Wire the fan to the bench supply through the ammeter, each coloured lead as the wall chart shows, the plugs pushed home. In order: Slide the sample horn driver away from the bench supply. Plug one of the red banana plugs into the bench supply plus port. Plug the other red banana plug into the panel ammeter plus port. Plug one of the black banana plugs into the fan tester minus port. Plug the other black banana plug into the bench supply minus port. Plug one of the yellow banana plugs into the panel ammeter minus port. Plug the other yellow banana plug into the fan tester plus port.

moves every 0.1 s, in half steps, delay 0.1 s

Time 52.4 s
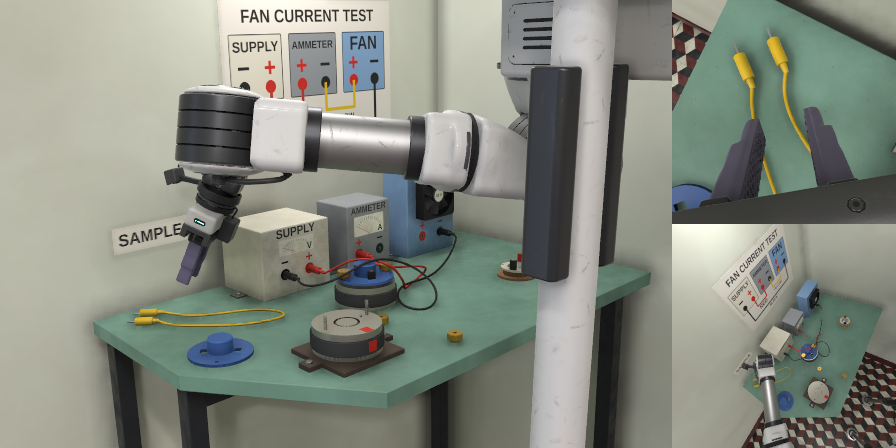C514 R435590535458591503508500600031e471523446

R455524511500480500500
R476518505
hold
hold
hold
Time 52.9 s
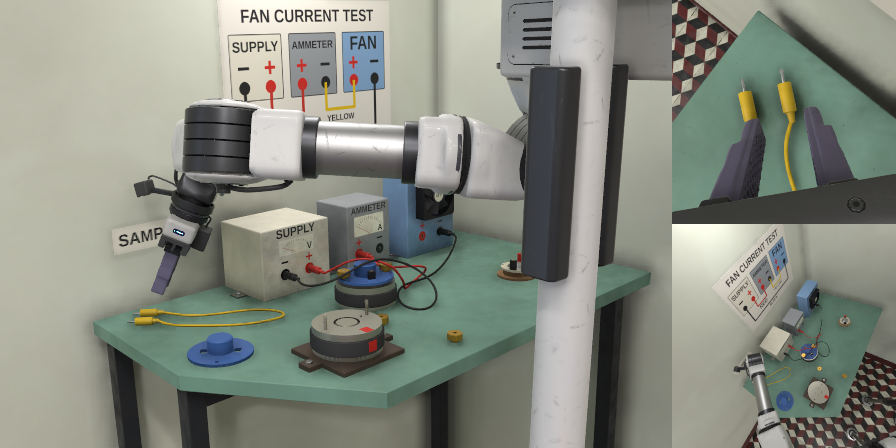C514 R427594537458591498496500600031e471525451

R487518501
R475536503
R474546504498498501500
R480544504
R489534500501500502500
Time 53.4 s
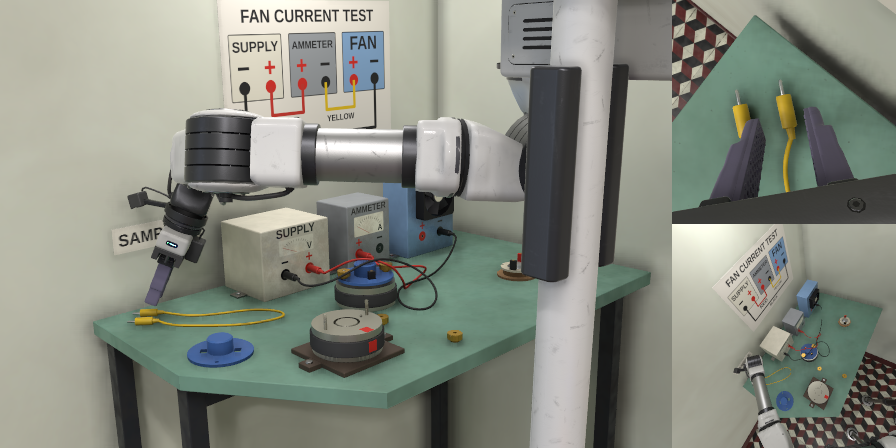C514 R422602538458591497495501600031e471530454

R494524500
R498512501
hold
hold
R500502500500500500469
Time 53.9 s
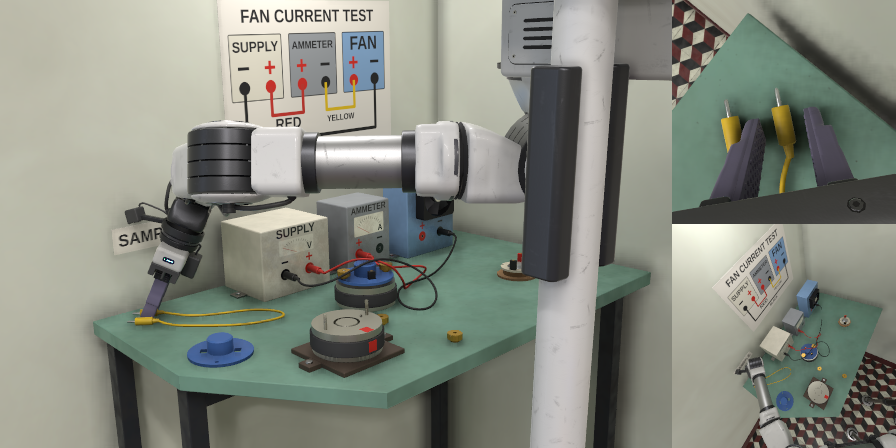C514 R421606538457590498495500600031e471532454

hold
hold
hold
hold
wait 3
R504472499499502498500
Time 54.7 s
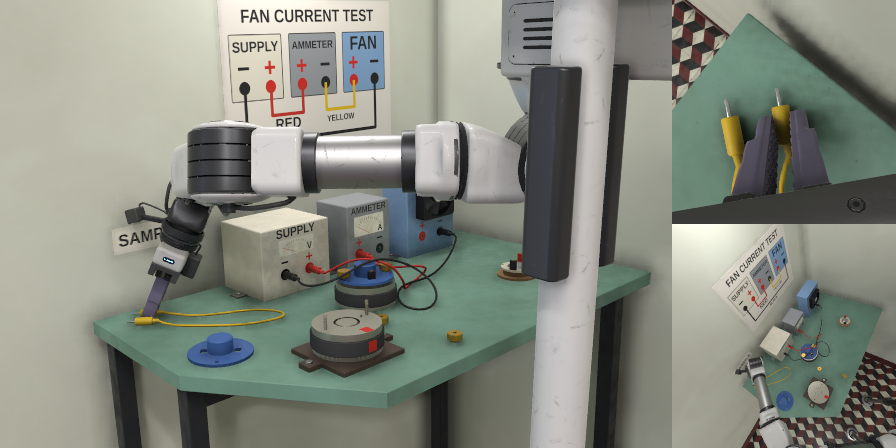C514 R421606538457590498495500600011e471532454

R510438498499504498500
R525412497500510500500e501458474
R542408497500516500500
R557412497500518500500
R567416502500518500500
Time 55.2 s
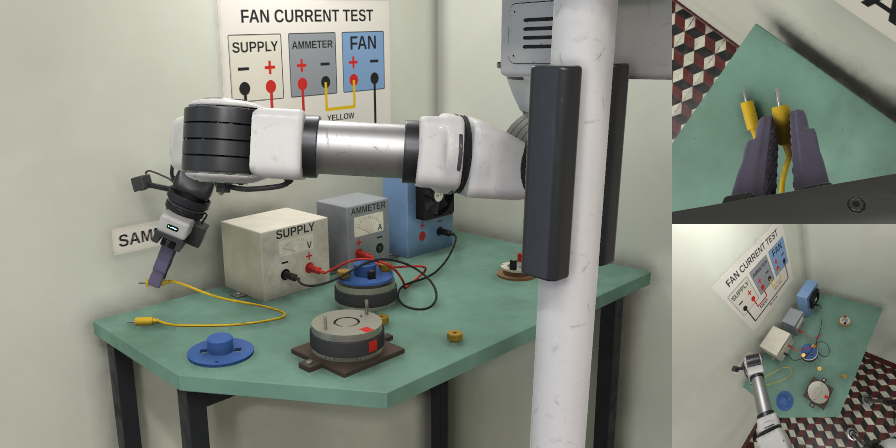C514 R428588537457590502504500600011e471521447

R576426509500520500500
R585436514500520500500
R592450522499520498500
R597462528499520498500
R602478535500518500500
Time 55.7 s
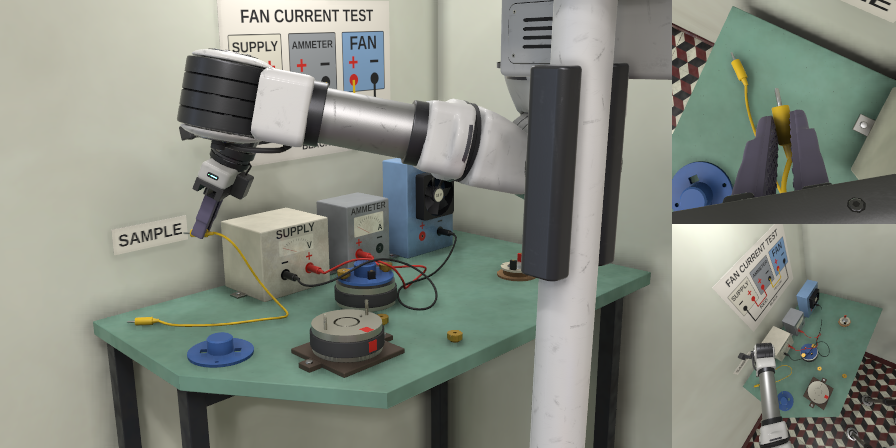C514 R450571540458590510522500597011e473510444

R602492542500518500500
R601500544500520500500e502498542
R601504544499520498500e501504547
R603508543499520498500
R603510543500520500500
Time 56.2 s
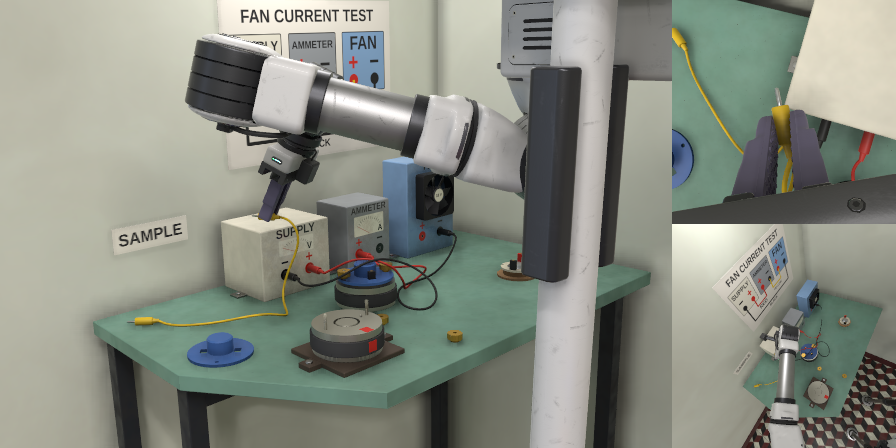C514 R477569550460590516539500592011e474509455

R601512544500520500500
R600514542500520500500
R599518543500520500500
R599520545500518500500
R598526547501518497500
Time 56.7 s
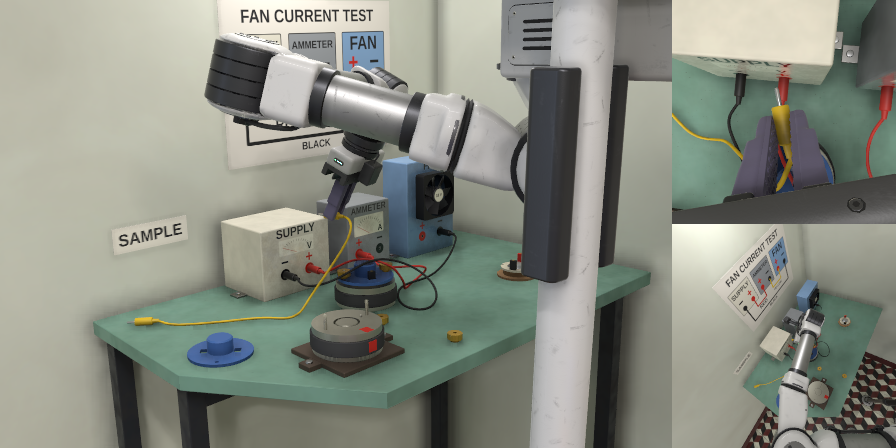C514 R503573561463590523555501584011e478509473

R593534550501520497500e521526576
R579546555500520500500e524534577
R565558561500520500500
R543568560500520500500
R522572556500518500500
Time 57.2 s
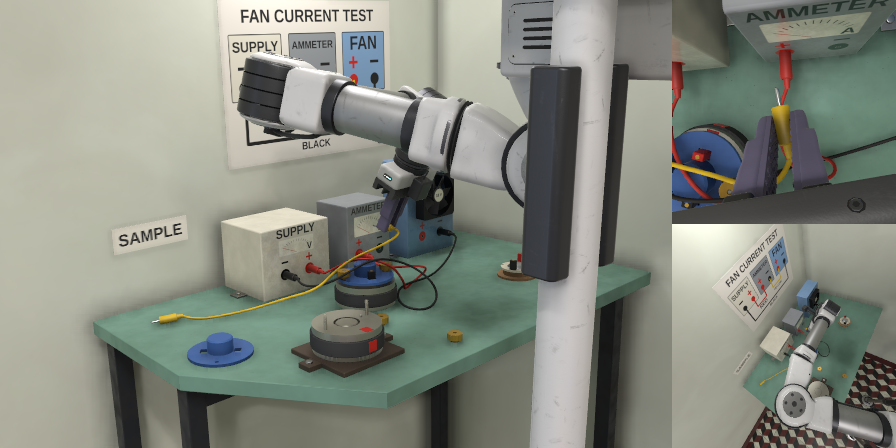C514 R525585575468590529569501573011e484517493

R504564543502514499500
R495550530502510499500
R492528514
R497508503500502500500
hold
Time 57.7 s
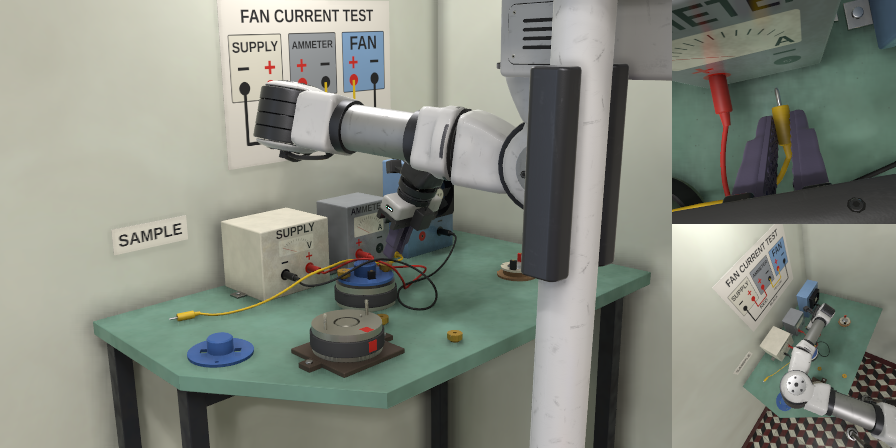C514 R525598584471590532575500566011e486524497

hold
R503498514
R505498528
R501498525
R495500515502500499500
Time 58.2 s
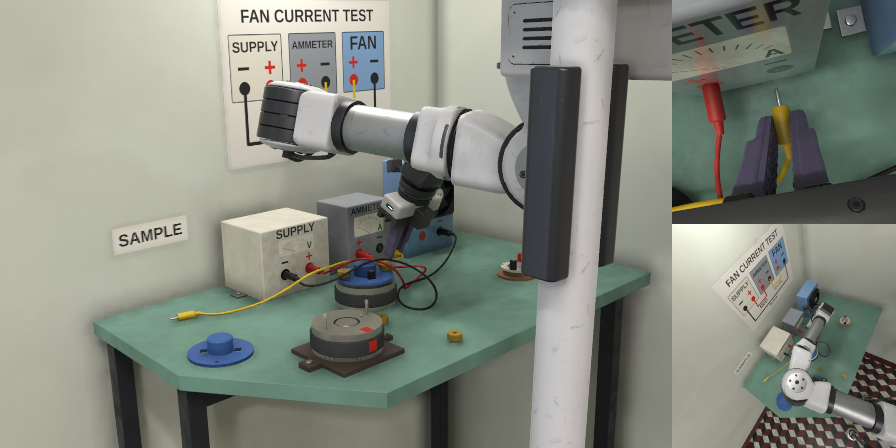C514 R526597587471590532575501566011e488524500

R493500509
R489500511
R488500513
R486500514501500502500
R483502517503500503500
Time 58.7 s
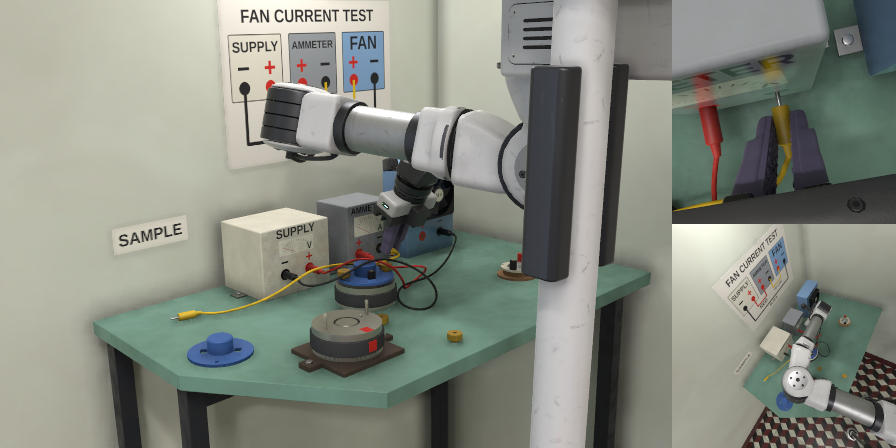C514 R524597590472590532575500566011e488524500

R482502520
R483502517
hold
hold
R494500507503500501500
R499500503500500500519
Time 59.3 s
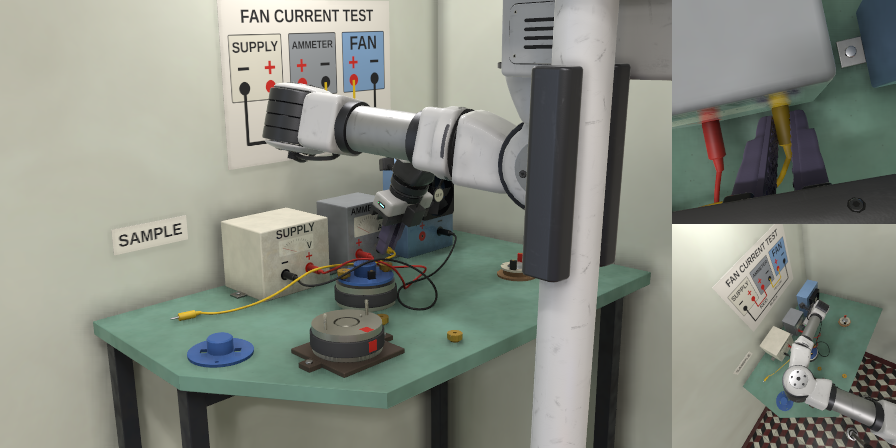C514 R523597592471590532575500566011e488525500

R498500501
hold
hold
hold
R500500500
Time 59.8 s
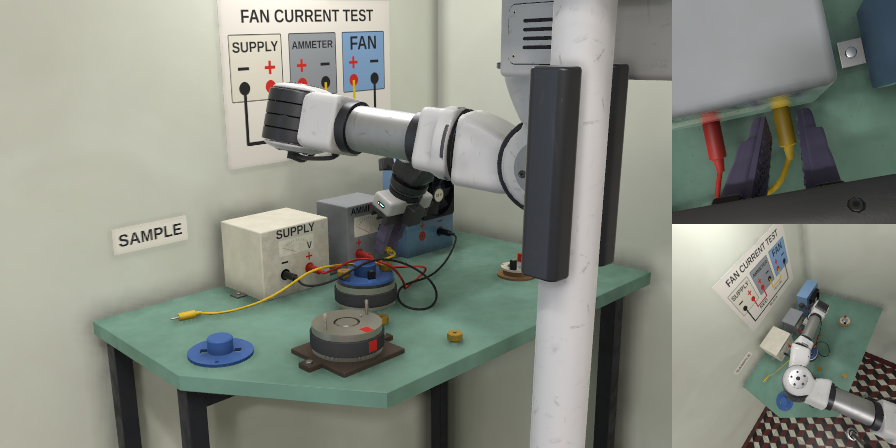C514 R522597592471590532575500566030e488524500

R503496497
R512472487500498500500
R525448471500494500500
R540440448503484501500e498468490
R541448428503476501503
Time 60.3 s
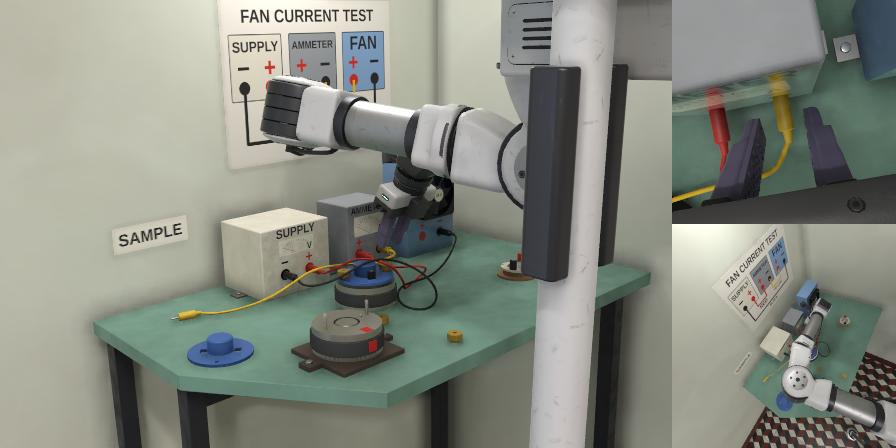C514 R526590588470590532573500568030e488519499

R509462415503472503500
R469474409501470504500
R433486412501470504500
R415494421501470502500
R406498430501470504500
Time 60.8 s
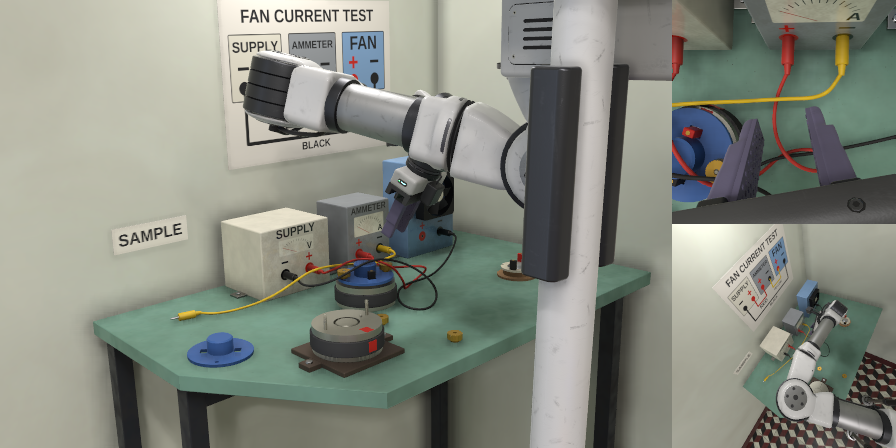C514 R520582565460588526553500585033e481513484

R405500432501470504503e471496421
R405500434501470504500e476496421
R405500434500470504500e479498424
R405500432500470504500
R405500432500470504500
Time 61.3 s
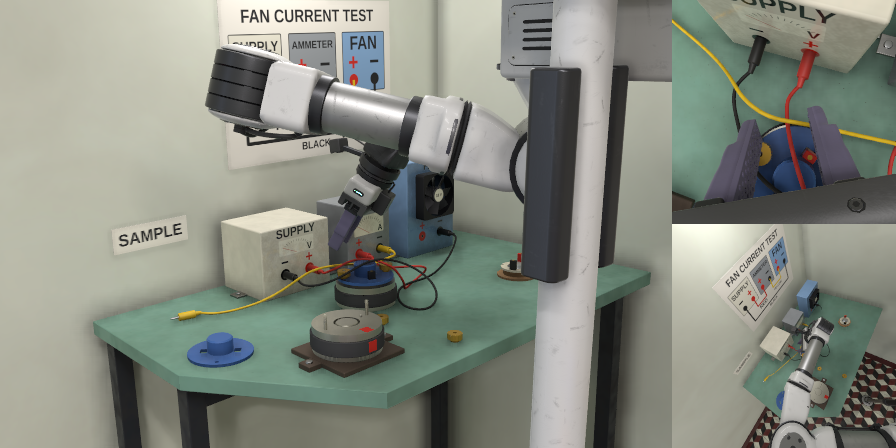C514 R495582548452586515529500596036e474511463

R405500432500470506500
R405500434500470506503
R404500437500470504500
R401502440500470504504
R400512453500470504500e498510462
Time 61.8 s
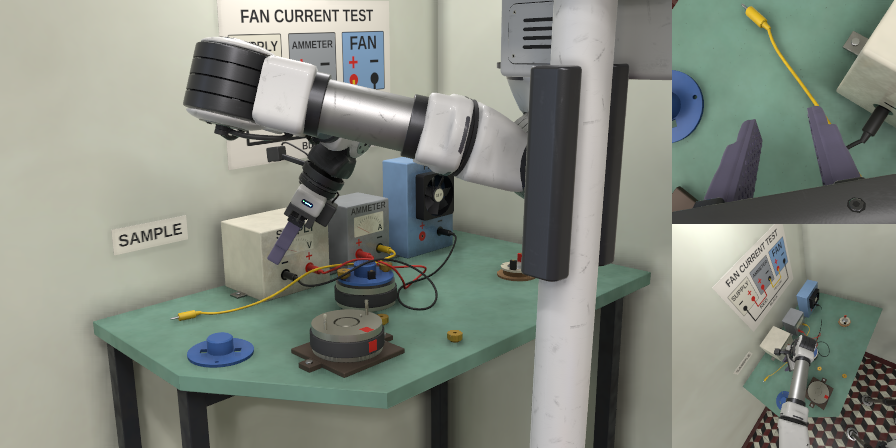C514 R470582531446584501502500600040e473509446

R399520473500470504500e495522487
R410532507500472504500e492534529
R428540535498474505500
R450544537500478504500
R465540525499482503500
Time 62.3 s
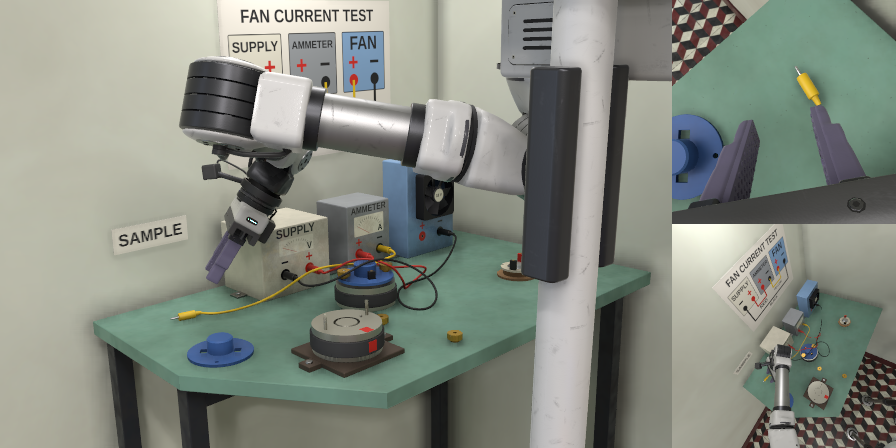C514 R447590531445582486476500597040e472517453

R481524512501490502500
R496510506
hold
hold
R488518498
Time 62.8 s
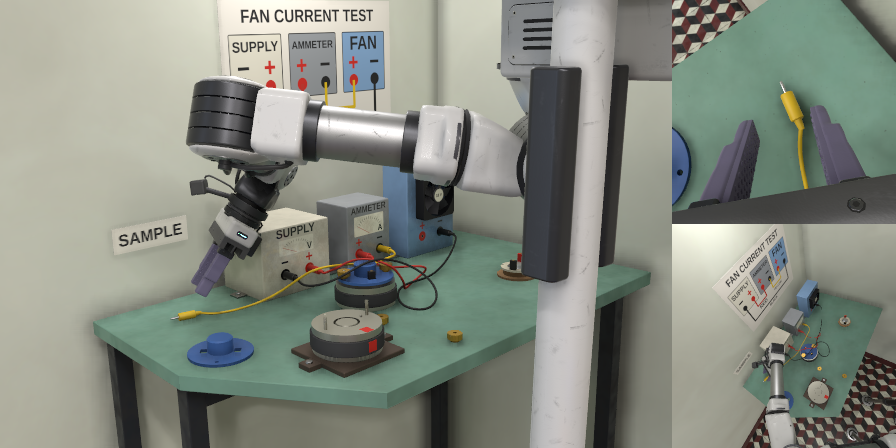C514 R443594533445582483470500595040e472520456

R476536494
R476546494
R481542497
R488534498
R495524498500500500500
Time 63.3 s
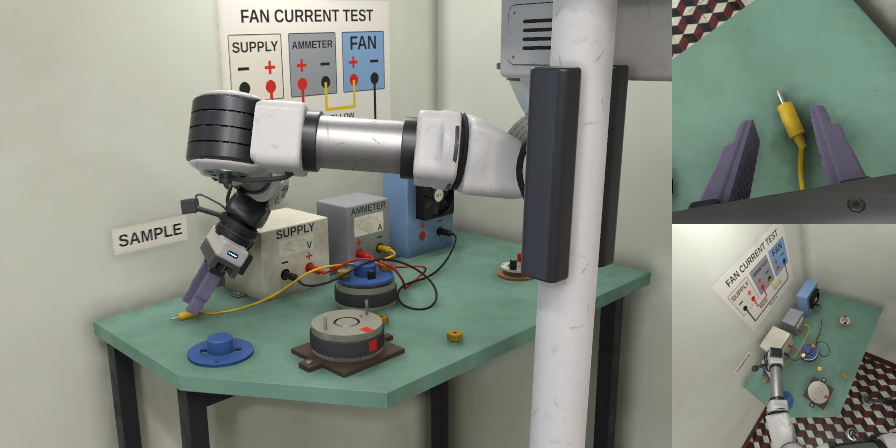C514 R438603532445582483470500595040e471525456

R497514499
R500504500
R500504500500500500460
hold
hold
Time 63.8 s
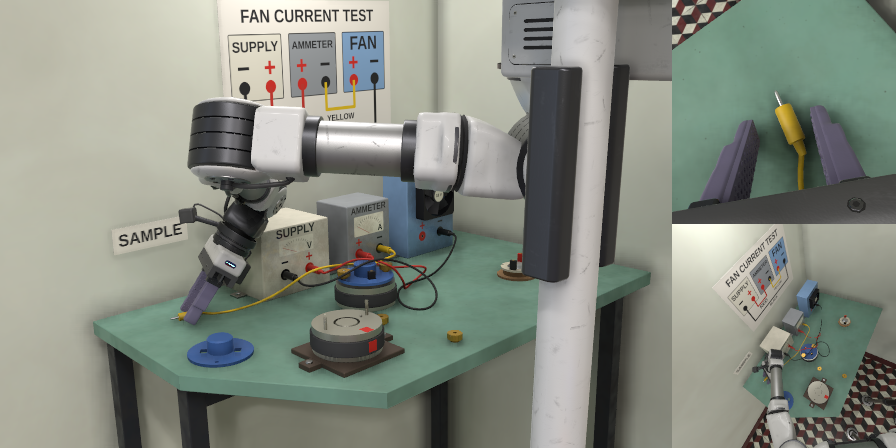C514 R438605532445582483469500595040e471526457

hold
hold
hold
hold
hold
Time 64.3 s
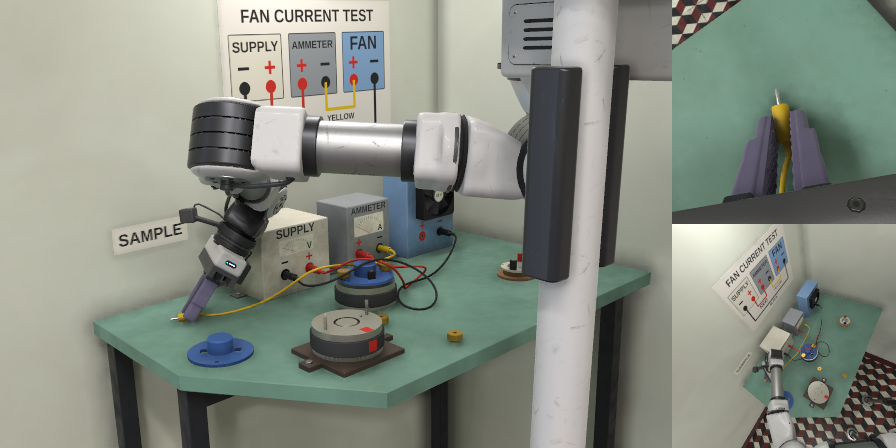C514 R438605532445582483469500595011e471526457

R504472494500502500500
R513440484500504500500
R533428459e503452447
R556438441e505456436
R573442446499500498500e508456443
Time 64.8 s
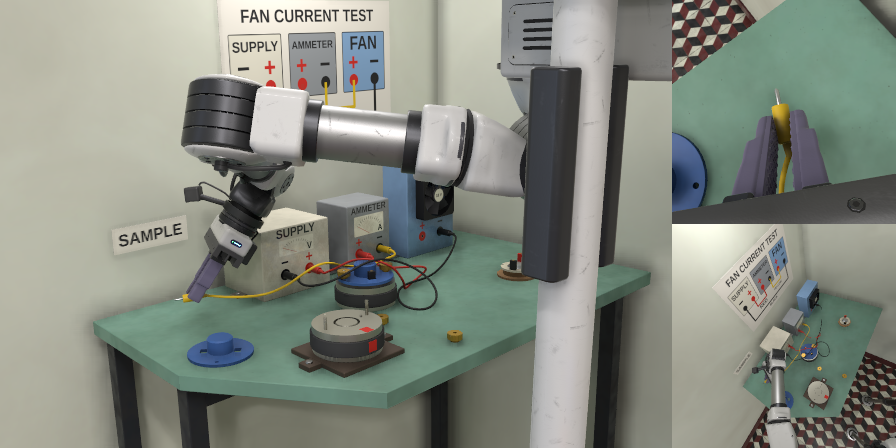C514 R445593524445582484472499596011e472517447

R584436463499502498500e511454461
R589432486499508498500
R587428509498516501500
R586428527498520501500
R584428538500522500500
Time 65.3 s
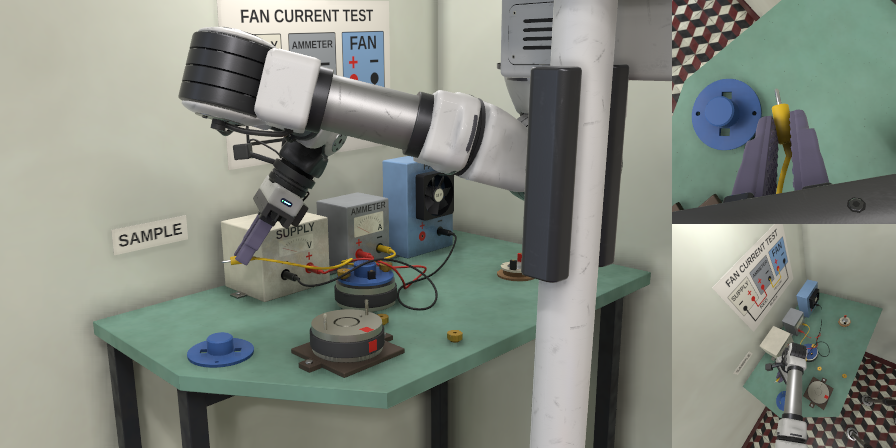C514 R467575521443582490482500598011e475505443

R582430545499522498500
R582432550499522498500
R581436554500524500500e512476551
R585442557500524500500
R589448557500522500500
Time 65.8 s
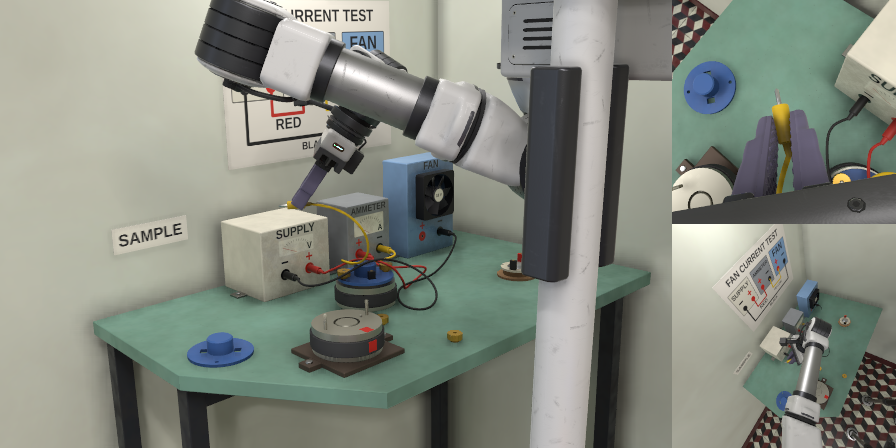C514 R490558534443582502503500600011e478497455

R592454559500522500500
R592464560500524500500
R595472562500524500500
R597482561500524500500
R598492563500524500500
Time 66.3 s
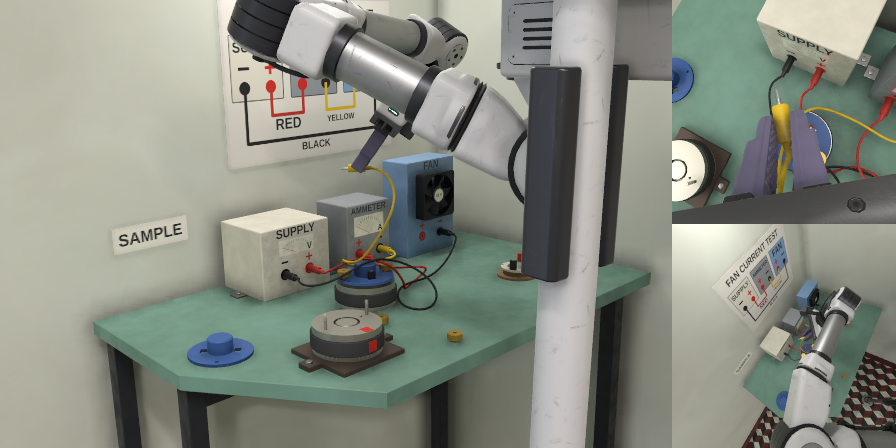C514 R515549550444582514524500597011e486491475

R597504565500522500500
R594516569500522500500
R585530574502524499500e540524585
R576544578502524499500
R563560578502524499500
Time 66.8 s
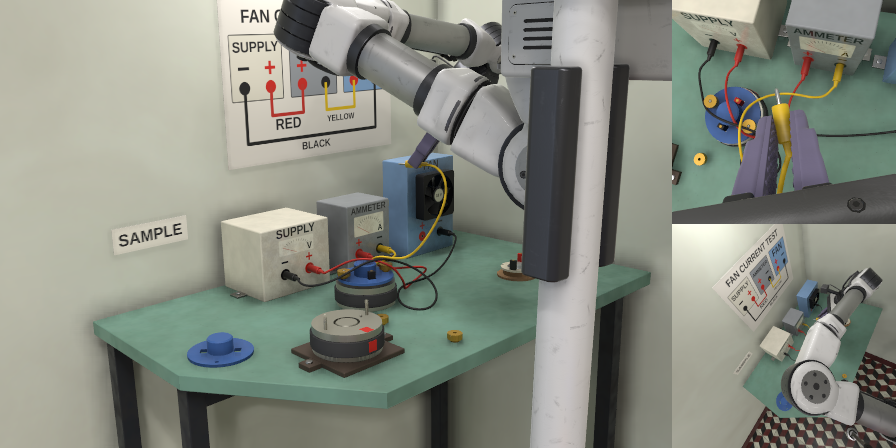C514 R538554568448582525544500590011e497494498

R550572577500524500500
R534582577500524500500
R523588575502524499500
R518592573502526499500
R514592570502524499500
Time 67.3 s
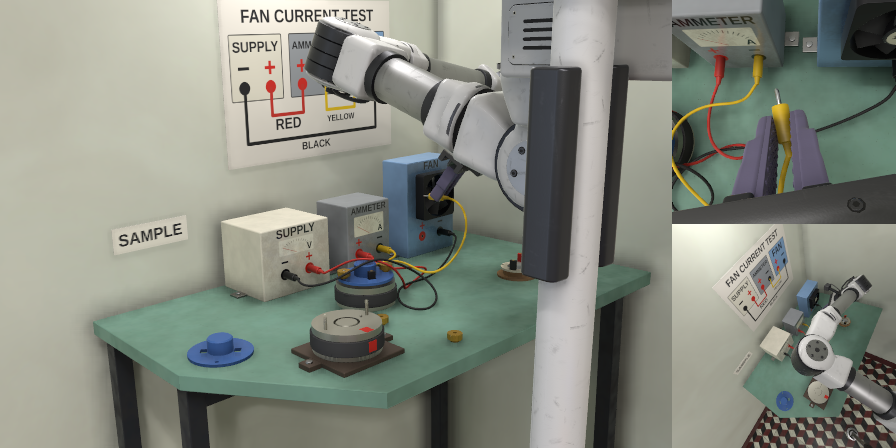C514 R548575588454582535562501579011e505507513

R509590567502524499500
R505586562500522500500
R498574550500520500500
R492556535501514497500
R491532516501508497500
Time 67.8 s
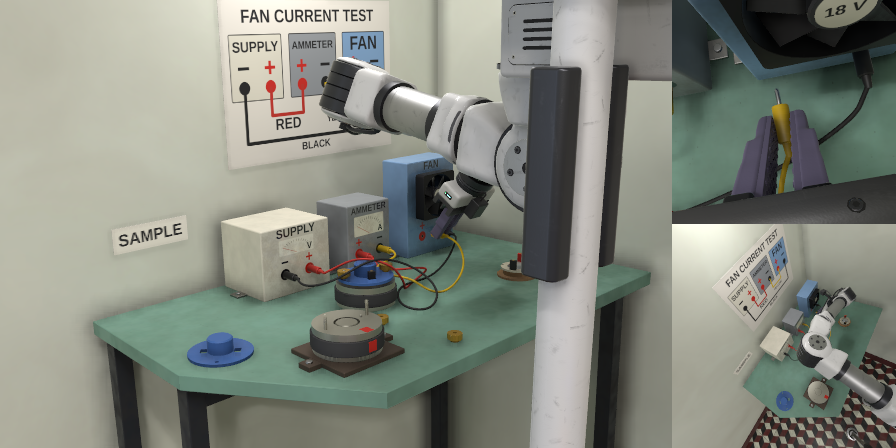C514 R550595602461582543575500567011e508519519

hold
hold
hold
R500498517501500502500
R502498532
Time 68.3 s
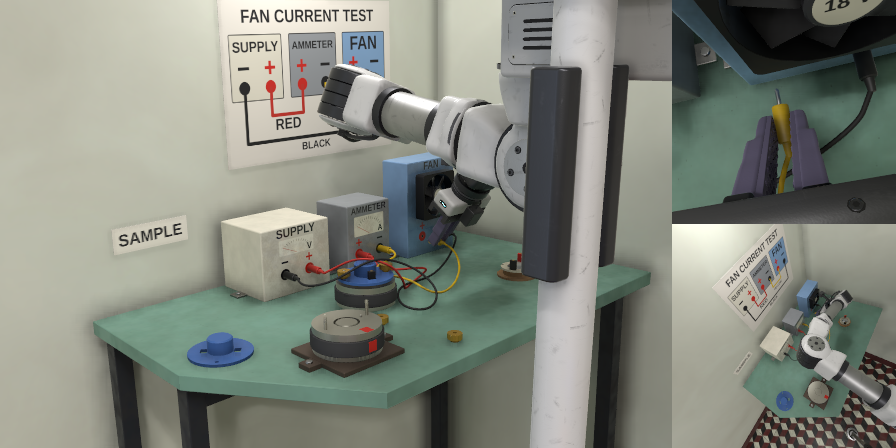C514 R549597604462582544575500566011e508520519

R498500529
R493500516e501510502
R491498510
R489500511
R490502513503500501500
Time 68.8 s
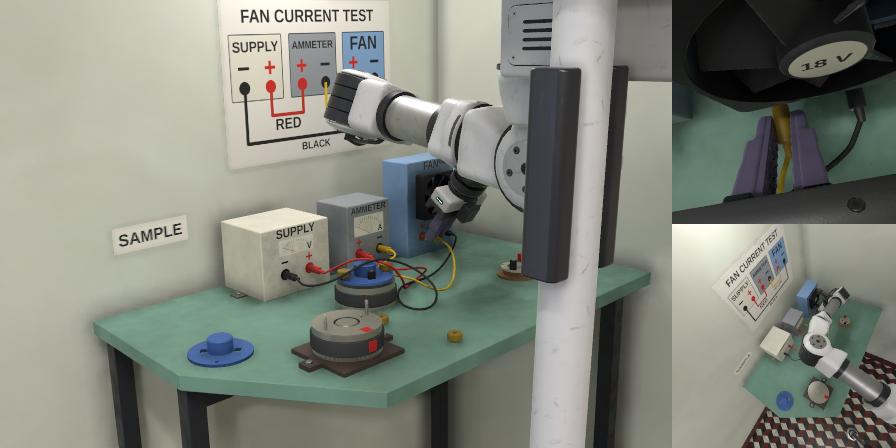C514 R548597609462582544576500565011e510522521

R484500515
R481500518503500503500
R479500519
R481500518
hold
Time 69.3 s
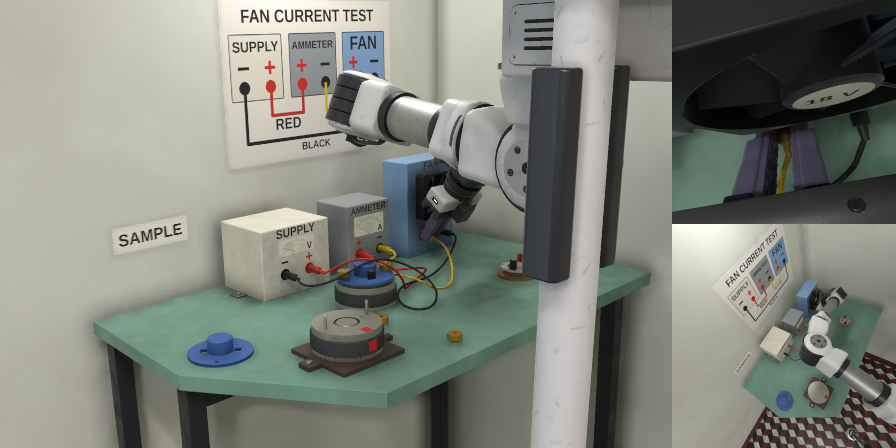C514 R546597611462581544576500565011e510523521

hold
R493500505503500501500
R498498501500500500519
R500498500
hold
hold
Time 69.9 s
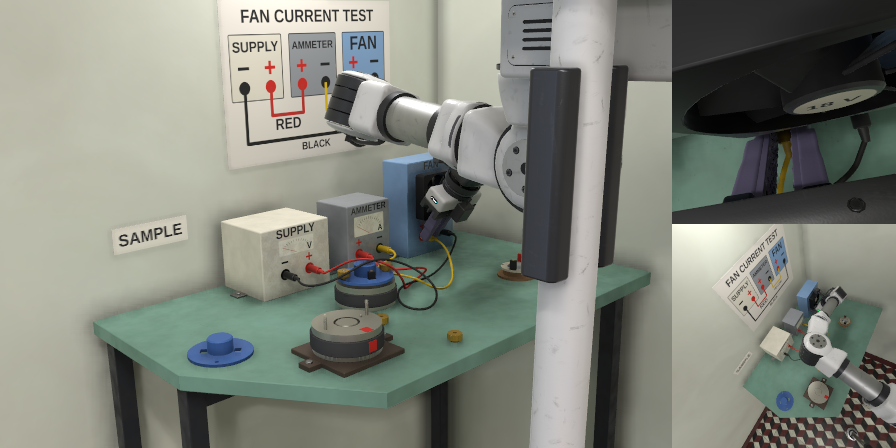C514 R546597611462581544576500565013e510523521

hold
hold
R501498497
R511480489
R521456477500500500508
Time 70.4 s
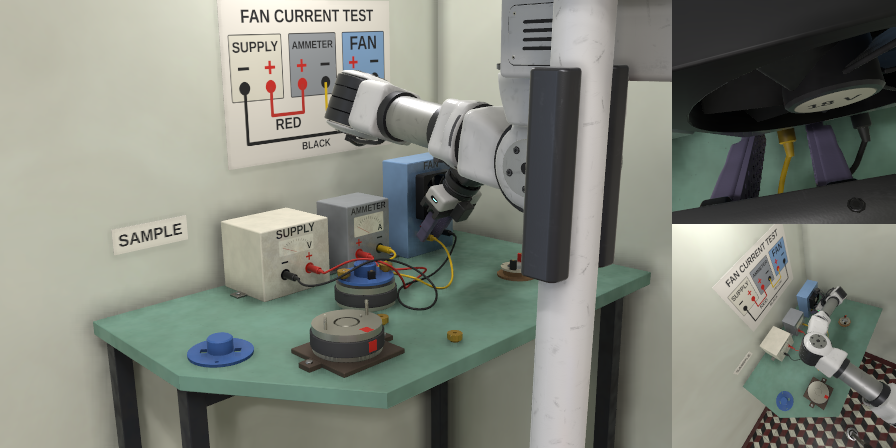C514 R546595611462581544576500565030e510521521

R529438469
R532428466500498500520
R533424463
R533422463500500500523
R530426467
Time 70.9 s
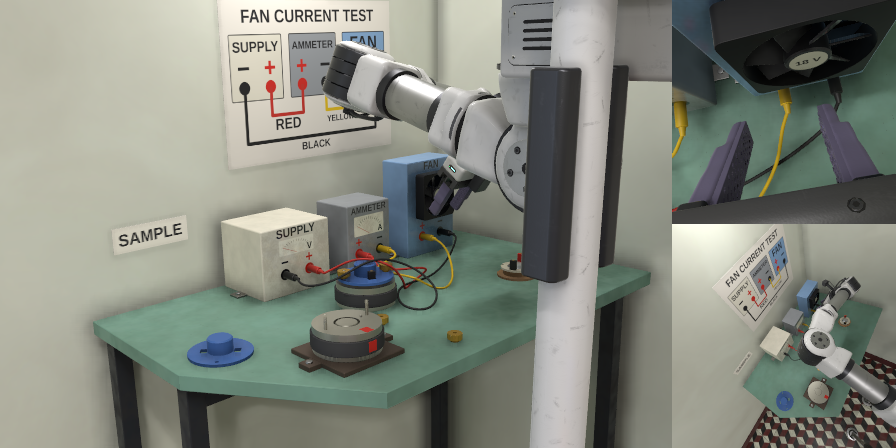C514 R555576601461581544576500566060e510509518

R527436470499500498506
R523450476
R517462483
R509478490
hold
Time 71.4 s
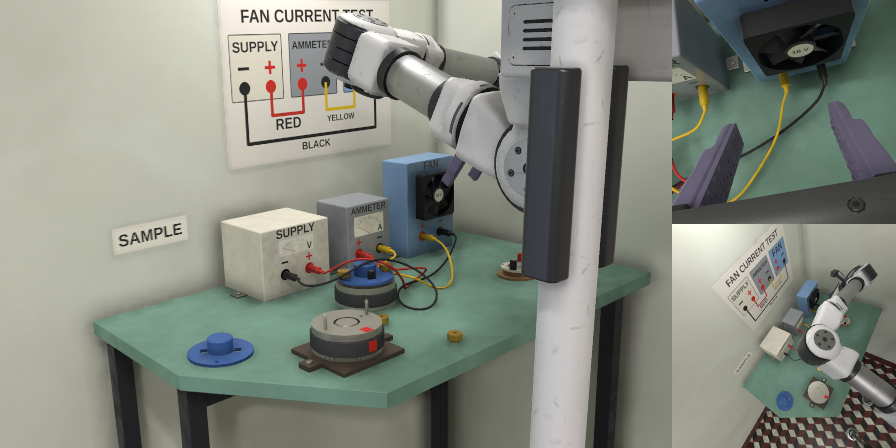C514 R560564595462581544576500565066e510502515

hold
hold
hold
hold
hold
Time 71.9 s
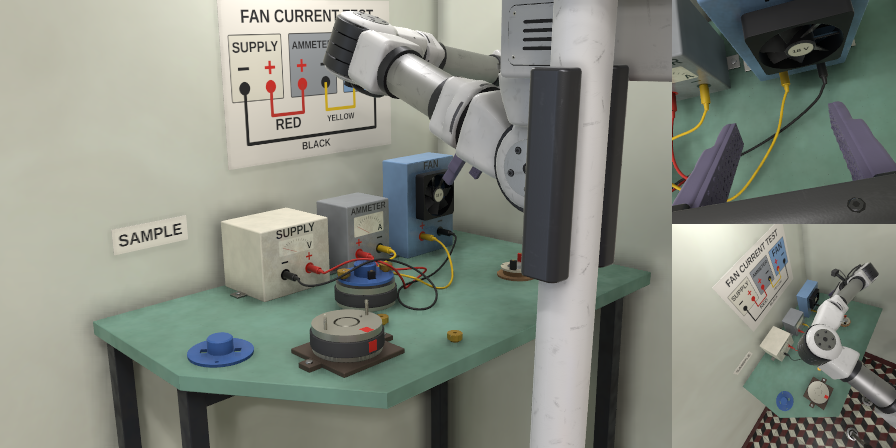C514 R560564595462581544576500566066e510502515

hold
hold
hold
hold
hold
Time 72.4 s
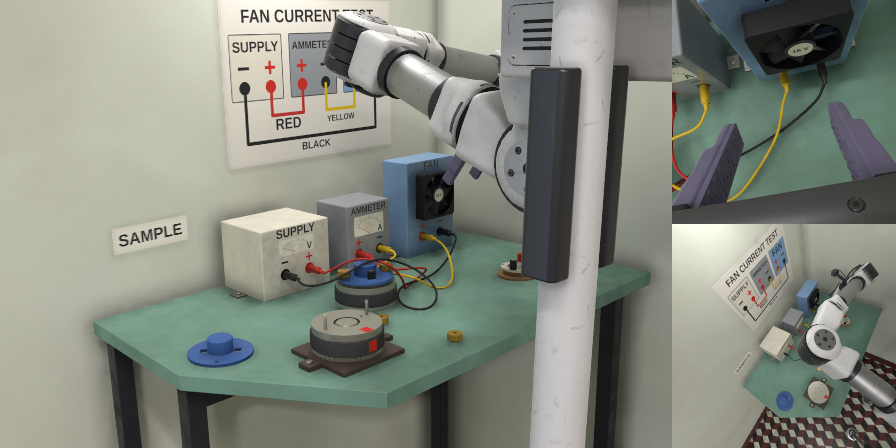C514 R560564595462581544576500566066e510502515

done
